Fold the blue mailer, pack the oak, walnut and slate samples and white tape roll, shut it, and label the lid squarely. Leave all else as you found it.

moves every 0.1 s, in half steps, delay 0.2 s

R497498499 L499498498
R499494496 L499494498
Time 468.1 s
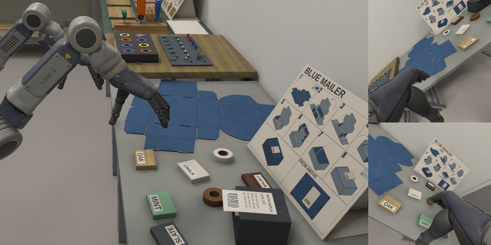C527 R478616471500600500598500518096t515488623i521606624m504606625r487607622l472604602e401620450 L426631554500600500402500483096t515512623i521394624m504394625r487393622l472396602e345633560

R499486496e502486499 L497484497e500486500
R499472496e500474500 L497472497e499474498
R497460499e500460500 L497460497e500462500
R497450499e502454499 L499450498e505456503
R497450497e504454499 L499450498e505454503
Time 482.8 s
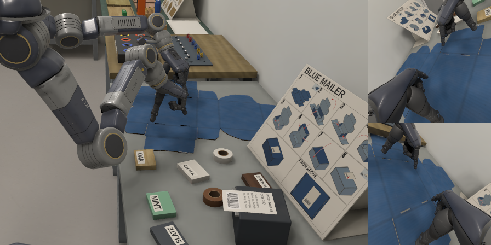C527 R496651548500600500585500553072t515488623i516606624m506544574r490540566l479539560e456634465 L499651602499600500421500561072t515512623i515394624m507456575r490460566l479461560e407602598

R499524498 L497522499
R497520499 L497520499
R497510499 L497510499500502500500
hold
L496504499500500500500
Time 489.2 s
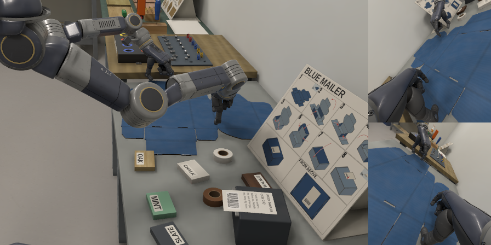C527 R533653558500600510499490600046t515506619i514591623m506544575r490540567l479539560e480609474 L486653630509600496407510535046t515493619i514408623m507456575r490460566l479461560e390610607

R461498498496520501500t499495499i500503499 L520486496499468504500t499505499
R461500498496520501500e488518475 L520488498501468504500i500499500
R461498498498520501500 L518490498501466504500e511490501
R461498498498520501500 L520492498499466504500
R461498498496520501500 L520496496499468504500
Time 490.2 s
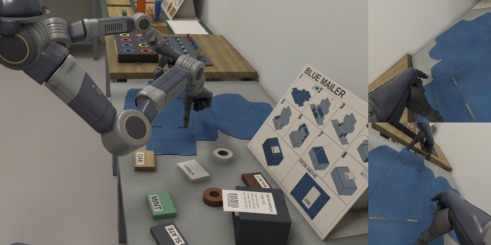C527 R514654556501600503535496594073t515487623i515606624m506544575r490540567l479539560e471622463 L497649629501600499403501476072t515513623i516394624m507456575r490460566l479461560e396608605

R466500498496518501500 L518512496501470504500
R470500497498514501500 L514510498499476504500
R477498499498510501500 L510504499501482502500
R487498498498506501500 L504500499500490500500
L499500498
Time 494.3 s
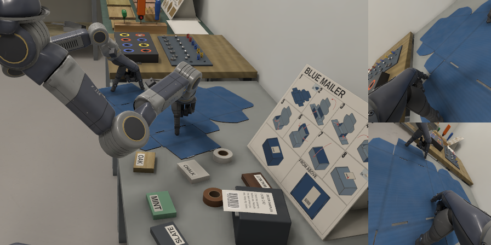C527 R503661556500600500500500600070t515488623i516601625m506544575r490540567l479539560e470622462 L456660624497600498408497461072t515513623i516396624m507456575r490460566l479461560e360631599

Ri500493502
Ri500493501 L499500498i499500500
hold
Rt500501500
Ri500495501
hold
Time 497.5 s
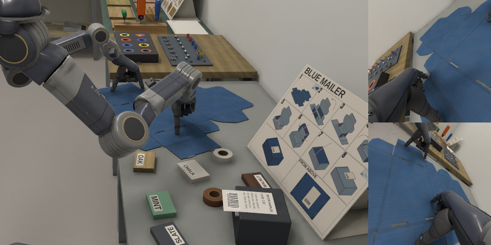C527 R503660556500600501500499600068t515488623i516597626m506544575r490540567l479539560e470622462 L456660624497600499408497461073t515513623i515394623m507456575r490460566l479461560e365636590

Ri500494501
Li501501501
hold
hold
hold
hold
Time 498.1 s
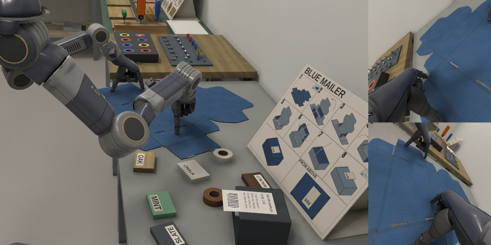C527 R503660556500600501500499600068t515488623i515597626m506544575r490540567l479539560e470622462 L456661624497600499408497461073t515513623i515394623m507456575r490460566l479461560e367637588

Ri500495501 Li500502500
hold
hold
hold
R499494496t500502500i500494502e508490499 L503482501t500498500i500505502
R499484496t500510502i500490499 L509464503500502500500t500490502i500517501
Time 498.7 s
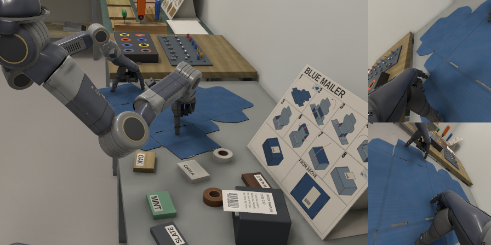C527 R503660556500600501500499600068t515488623i515597626m506544575r490540567l479539560e470622462 L456661624497600499408497461072t515513623i515394623m507456575r490460566l479461560e367637588

R499474498t500515501i500492495 L518454503499510498500t500488501i500518496
R500468500t500515498i500497494 L525456498499518498500t500486500i500514493
R508468499500502500500t500512493i500499492 L530468495499524498500t500488494i500505493
R517472501t500509489i500497492 L534482493501528496500t500488487i500504492
R530478501502504499500t500503494i500496492 L536492493500528494500t501485495i501509498m500500498l500500499
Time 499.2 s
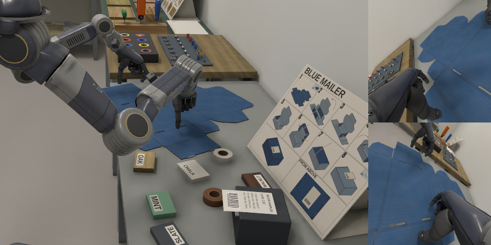C527 R503656556500600500500500600048t515502624i515586623m506544575r490540567l479539560e472620462 L460653625497600499405497468050t515500624i515414621m507456575r490460566l479461560e370633593

R541484504504506499500t500503495i500499498 L536494493501528496500t500501502i500502497m499500500l501500500
R549486503504508501500t500509498i500492499m500500498r500500498l500500498 L537494490501530496500t500501497i500499498r500500501
R549488503504506501500t500502498i499500500m500500499r500500499l501500500 L537492490500530494500t500498497i500502499m500500499r500499500l501500500
R551490503504506499500t500504499i500495498m500500499r500500499l500500499 L536494493500530494500t500485495i501512499m501500497r500500497l500500498
R551494503504504499500t500506500i501494498m500500497r500500497l501500497 L536494495501530496500t500500497i500499500m501500500r499500500l499500500
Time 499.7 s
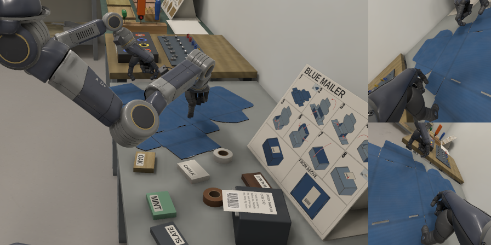C527 R514650557500600503505497600032t515515614i515579615m506544574r490540566l478539559e476616465 L471650623501600499400501497036t516488617i515419613m506456574r490460566l479461559e376627598

R551500501506498498500t500507499i501492498l501500497 L535496497499530496500t500500499i500501498m500501500r500500499l500500499
R549506497506494500500t500495499i500505500m500500501r500500501l500500501 L532500502498530494500t500509498i499492499m500500502r500500502l500500501
R541512497506490500500r500500502l500500502 L528508514499528492500
R534516495506488498500m500500503 L521514527499528492500
R526514496506488498500r500501501l500500501 L515518533498524492500
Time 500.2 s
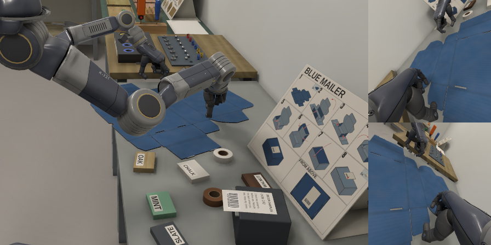C527 R528650558500600507504493600029t515517612i516577613m506544572r490540564l479539558e479611470 L481649623505600498403505525032t515486613i515421612m506457574r490460565l479461559e385620602

R518510496504492499500 L510518530498518494500
R508504498502496499500 L502510518
L497502505501502497500
hold
hold
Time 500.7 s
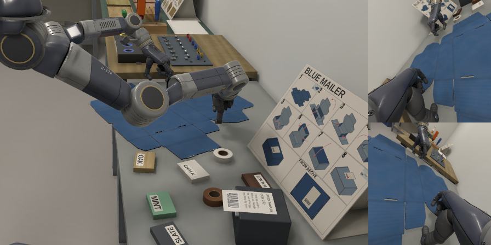C527 R534653557499599511496489599036t515512612i515581613m506544574r490540566l479539559e480608475 L485653630509600495409510540036t515489612i515419612m507456574r490460566l479461559e393611605

hold
hold
R497522499 L499520496
R496542499 L497540497
R494542502500498500500 L497542497
R496528501 L499530496
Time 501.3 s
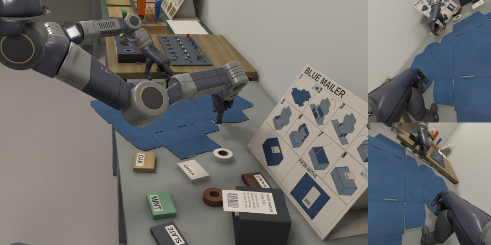C527 R534655557500599511496489599036t515512612i515581613m506544574r490540566l479539559e480608475 L484655630510599496409510540036t515489612i515419612m507456574r490460566l479461559e392612604

R496518501 L500520494
R496510501 L500510494
R495504504 L501506491t500499500
R492502507 L505506488t500499500
R492502509e503496501 L505504488
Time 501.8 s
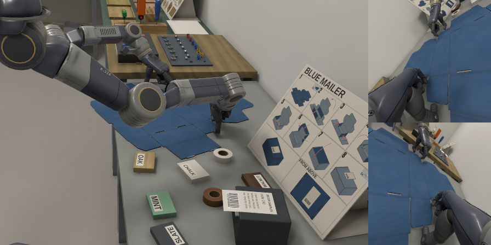C527 R533663558499599511495489599036t515511612i515581613m506544574r490540566l479539559e479610478 L485662629510599496409510540036t515489612i515419612m507456574r490460566l479461559e393613603

R492502509t501501500 L505504488
R492498507 L503500491497500499500
R494492506503500501500 L504494492t503498500
R494484506504500501500t503503499 L502486493497500497500t504497500
R493476504506500500500t504504499 L501478491496500495500
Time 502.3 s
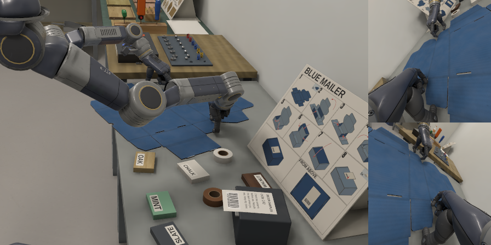C527 R532662559500600510495490599038t513510613i515581613m506544574r490540566l479539559e479609478 L485662628509599496409510540037t512490612i515419612m507456574r490460566l479461559e394614602

R489468506509502501500t504504498 L501470489496500493500t504496499
R488464508509502501500t505505498 L504464486497500490500t505495498
R485462513509500501500 L507462481495498491500
R481462519511500501500t505505498 L512462477495498491500t506494498
R477462526513500502500 L516464472494500489500t506494498
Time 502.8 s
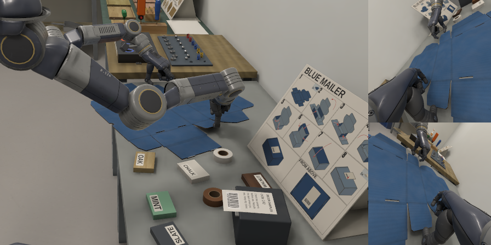C527 R532657560500599515496485599038t513510612i515581613m506544574r490540566l479539559e479610475 L486657627514599494410515540038t513491613i515419612m507456574r490460566l479461559e392615603

R474466531513500502500t506505498 L520466464493500490500t506494498
R470474539511504503500 L526472456493496492500t506494498
R470480545507512502500t505502500 L532480454496488493500
R470490550504522501500 L535492453497478497500t504498501
R468496552503530501500t502499502e490514503 L537500452499470498500t502500502e497522478
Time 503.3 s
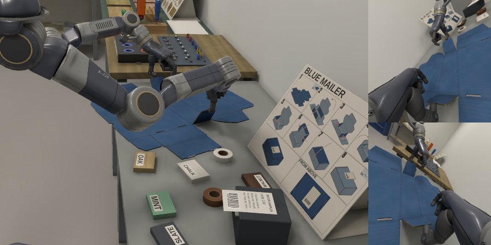C527 R528646566500597524497476597033t516515609i515581613m506544574r490540566l479539559e479611474 L490645621522597491411524538033t516486610i515419612m507456574r490460566l479461559e392616601

R468508550501534502500t500498502e491512505 L537510452500466500500t500502502
R472518549502534499500t499496503 L536520455499466498500t498503502
R474528544502532499500t498496503 L531530461499468498500t497504502
R478536536502532499500t497496502 L527534466501468497500t497505502
R482536529502528499500t498497501 L519536473502472499500t497504502
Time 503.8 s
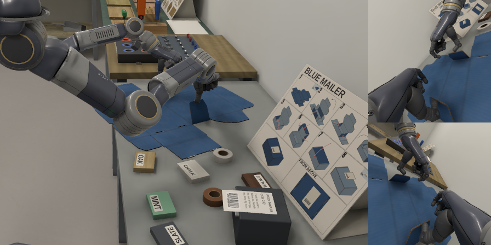C527 R521646579506597525522475594033t519515611i515581613m506544574r490540566l479539559e476615476 L500646609525597496404525514031t519484610i515419612m507456574r490460566l479461559e392622595

R485536519501520497500t498498500 L512538479502480499500
R489532512499512498500 L508534487499488498500t498502501
R492528509t499499500 L504528492
R497520503t499500500 L501518496t499501500
R498510501 L499510498t499500499
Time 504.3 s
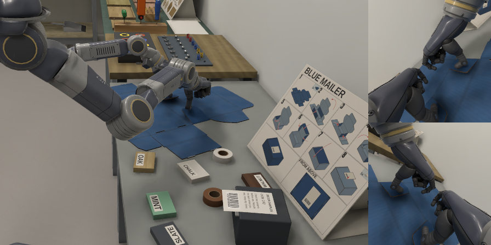C527 R517655586511597523541474588037t515511613i515581613m506544574r490540566l479539559e471619480 L505655604525597502403525494036t515489613i515419612m507456574r490460566l479461559e392627589

L499506498
Rt500501499
Lt500499500
R499496498 L498500501t501499500
R503474491502496499500 L492478507502504499500
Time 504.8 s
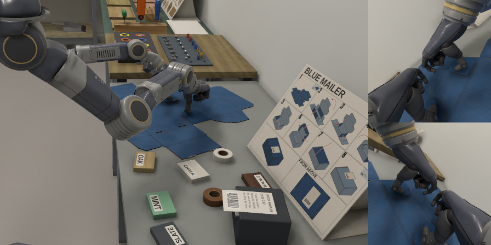C527 R517658587511597523542475587037t514511612i515581613m506544574r490540566l479539559e471620480 L506658603526597501404526493037t514489612i515419612m507456574r490460566l479461559e392627588

R510452480502490499500 L485454518502510499500
R520438464500480500500 L472436532500520500500
R526436450498474501500 L463434541498528501500
R527442439498468501500 L452442547499532503500
R524454429494466502500e525468467 L442454548501532504500
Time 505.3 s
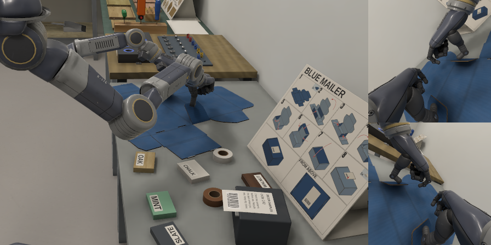C527 R520648582509597524533474591036t515512611i515581613m506544574r490540566l479539559e473618477 L502648608526597499403526503036t515488612i515419612m507456574r490460566l479461559e391625592

R516470413494472502500e518480457 L425468547502528506500
R505482398494478502500 L408480542500522506500
R497496392496484501500 L398496537499516504500
R494508391498490501500 L395508533501512502500
R494516391498492501500 L395516533499508503500e440520502
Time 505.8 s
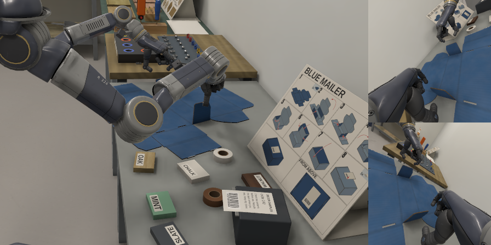C527 R524639559502598522509478597036t515512611i515581613m506544574r490541566l479539559e478613465 L483639620521598494406522527036t515488612i515419612m507456574r490460566l479461559e385621601

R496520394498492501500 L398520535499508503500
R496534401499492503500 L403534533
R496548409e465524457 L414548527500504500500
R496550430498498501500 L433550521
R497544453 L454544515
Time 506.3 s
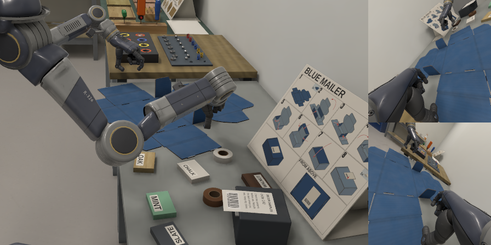C527 R523646531500598521501479598036t515512611i515581613m506544574r490541566l479539559e469620449 L456646630520598493408521534036t515488612i515419612m507456574r490460566l479461559e369628600

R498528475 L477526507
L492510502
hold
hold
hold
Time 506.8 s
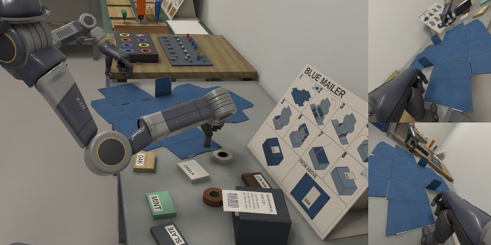C527 R523654522500598521501479598036t515512611i515581613m506544574r490541566l479539559e464624444 L448654633520598493409521534036t515488612i515419612m507456574r490460566l479461559e364632597

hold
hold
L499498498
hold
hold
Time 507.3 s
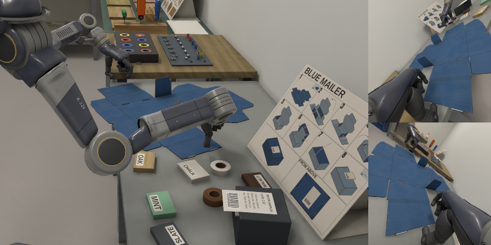C527 R523654522500598520501480598036t515512611i515581613m506544574r490541566l479539559e464624444 L448654632520598493408521534036t515488612i515419612m507456574r490460566l479461559e364632597

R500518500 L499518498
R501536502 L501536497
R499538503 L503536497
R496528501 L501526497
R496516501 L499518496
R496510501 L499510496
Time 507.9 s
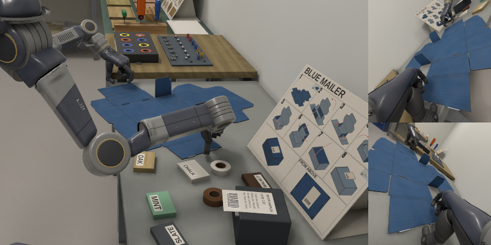C527 R523660523500598520501480598036t515512611i515581613m506544574r490541566l479539559e463626445 L448660632520598493408521534036t515488612i515419612m507456574r490460566l479461559e364633595

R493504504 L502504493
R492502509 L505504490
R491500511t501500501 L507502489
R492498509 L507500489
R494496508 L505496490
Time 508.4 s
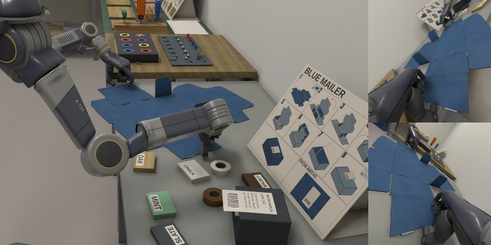C527 R522662524500598520501480598037t514511611i515581613m506544574r490541566l479539559e462627446 L449662631520598493408521534036t514488611i515419612m507456574r490460566l479461559e364634594

R494490506503500501500t503502500 L503492491t503498500
R494484506 L504484492
R493476504t505504499 L503476491497500497500
R490470507504500501500t506505498 L505470488t505496499
R488468510e507492496 L506468486t506495499
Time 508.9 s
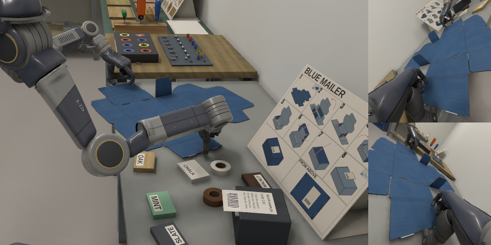C527 R522660525500598521501479598039t512509613i515581613m506544574r490541566l479539559e462627446 L450660630519598493408521535038t512491613i515419612m507456574r490460566l479461559e364634594

R487464517504500501500t507506498 L509464482497500497500
R482462523504500501500t507506498 L514462477t507494498
R478462528504500501500 L517462469496500495500
R473466534505500503500t507506498 L520466464
R472474536505500503500t507505498 L524474463497500497500t507494498
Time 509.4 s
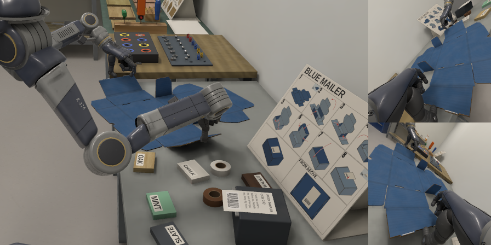C527 R520650527501597523501477597037t513511612i515581613m506544574r490541566l479539559e463625445 L451650628522597492409523534038t513490612i515419612m507456574r490460566l479461559e365632595

R474482536505500503500 L524482463497500497500t507496499
R479490528 L519490469
R485494518t503500501 L512496477t504499501
R497496497t502499502 L497498499t502500502e493498504
R510496480t501499502 L484498516t501501502
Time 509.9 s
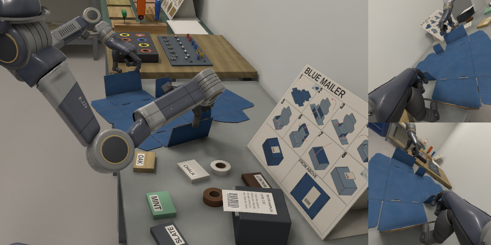C527 R515644534500597525501475597032t518515609i515581613m506544574r490541566l479539559e464624447 L457643621524597491409525534032t518484609i515419612m507456574r490460566l479461559e367633595

R520488471t497497502 L478488528t497503502
R516484472t496497501 L479484526t496503501
R509488482 L488488514
Rt498499500 L495494504
Lt499501500
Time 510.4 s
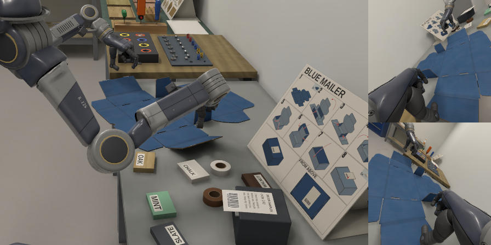C527 R518642529500597526501474597035t517512612i515581613m506544574r490541566l479539559e465624446 L453642625524597491410526534034t517487612i515419612m507456574r490460566l479461559e366631597

hold
R496498501497500499500t500497504i500505506 L498498494
R486498515496496499500t500493510i500511512e511490503 L494498475500496500500
R473496534493490498500t500482512i500517511 L488498449499492498500
R460494553489486497500t500480507i500515505 L482496424499488496500
R450494566485482499500t501486501 L479496408501486496500
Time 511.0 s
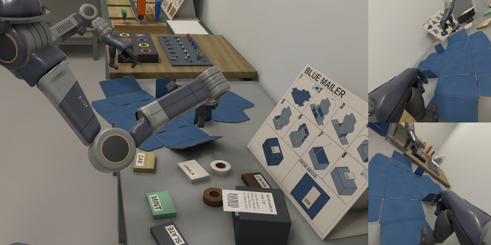C527 R518641531500597524500476597042t516509616i515588620m506544574r490541566l479539559e466623445 L453641623524597491409526533036t515488612i515419612m507456574r490460566l479461559e365632596

R446494574485480499500t499493498i500505498 L480498399498484494500
R447494576485480499500t499497499e538468553 L482502397498486494500
R449496577485482499500e535466558 L486510397498486492500
R453498578487482498500e530468566 L491518398499488490500
R459502580491482497500e523470572 L496524401499490490500
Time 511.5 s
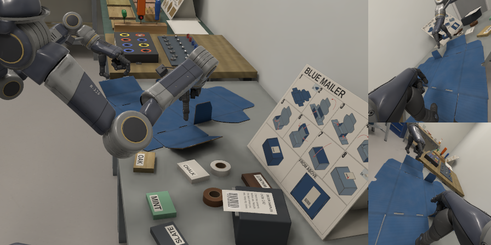C527 R505640548498599511483489598069t515488623i515601625m506544574r490541566l479539559e474617456 L448641599530595494407530521036t515488612i515419612m507456574r490460566l479461559e358643574

R463508581492484496500e516472575 L498530402498490488500
R471526574493488498500 L499534404498490488500
R478540562496492499500 L499534406498492488500
R488544542499496498500 L500528420499494490500
R495540523 L499520439499494492500
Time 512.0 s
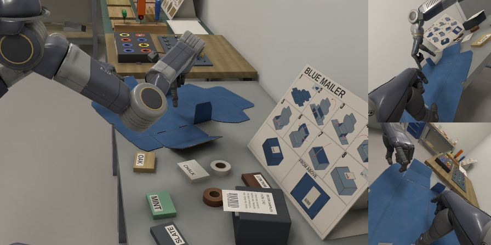C527 R495643569499600500468499595070t515488623i515601625m506544574r490541566l479539559e480609475 L447648573540592496409540510036t515488612i515419612m507456574r490460566l479461559e348645539

R499524511 L498510467
hold
hold
hold
hold
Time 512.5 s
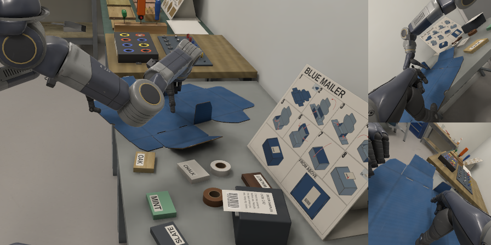C527 R494651576500600500467500594070t515488623i515601625m506544574r490541566l479539559e478610481 L448652560545589497411545506036t515488612i515419612m507456574r490460566l479461559e341638523

L499500498
hold
R497498499
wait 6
R499498498
hold
hold
hold
hold
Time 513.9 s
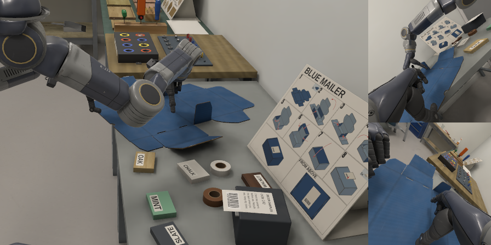C527 R494651575500600500467500594070t515488623i515601625m506544574r490541566l479539559e478610481 L448652560545589497411545506036t515488612i515419612m507456574r490460566l479461559e341638523

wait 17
R501520497 L501522496
R503542495500498500500 L504544492500498500500
R501544496 L504550494e498494488
R500532500 L503544501
R500524500 L506530504
R497518499 L511516509
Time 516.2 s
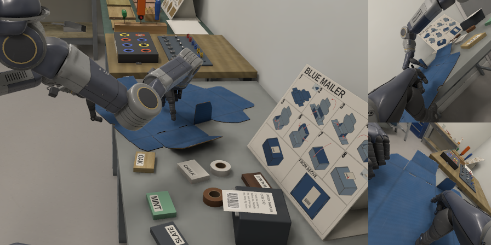C527 R495659575500600500466500594070t515488623i515601625m506544574r490541566l479539559e476613481 L449661559545589497411545505036t515488612i515419612m507456574r490460566l479461559e340638521

R497514499i500505498 L519504515
R497518499i500506498 L525498519
Rt501501500 L519490515
Ri501507498 L511484509
Rt501502501 L505478503
